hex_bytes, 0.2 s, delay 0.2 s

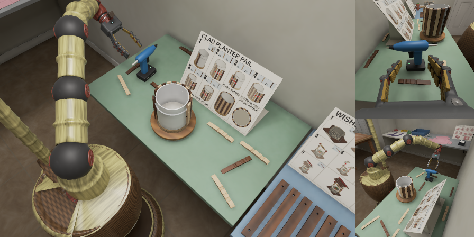R -226 867 995, 68 50 -54, -62 1 -78, 80. Base. Camera 1001, 0 83 55, 100 0 0

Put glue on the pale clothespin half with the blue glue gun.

7F680B86B80A8027F8641800800800
